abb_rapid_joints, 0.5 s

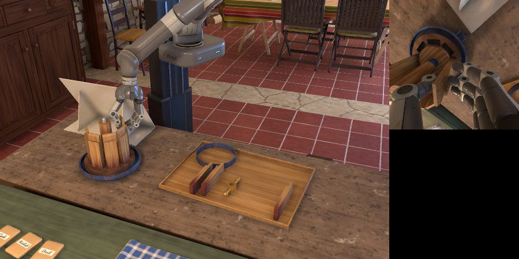R joints 25 59 -63 127 77 55 131, 156 -460 171, 5 -19 -98, 42 90 -15, 12, tips 0 -40 176, 30 4 174, 0 -5 166, -30 4 174. Torso joints 932. Base. Camera 1410 -1296 957, -62 61 -49, 71 71 -2
MoveAbsJ [24.7,59.2,-62.6,127.0,76.6,55.0,131.1], vmax, fine, tool0;
g_MoveTo 11.5;
Set_thumb [0.0,-39.6,175.5];
Set_index [30.3,4.3,174.1];
Set_middle [0.0,-4.8,166.4];
Set_ring [-30.3,3.7,173.8];
Set_torso [931.8];
Set_base [0.0,0.0,0.0];

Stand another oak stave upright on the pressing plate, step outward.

MoveAbsJ [24.0,61.0,-62.7,125.1,73.6,54.9,135.3], vmax, fine, tool0;
g_MoveTo 0.0;
Set_thumb [0.0,-27.2,172.4];
Set_index [30.3,4.9,174.8];
Set_middle [0.0,-12.9,162.1];
Set_ring [-30.3,3.4,173.7];
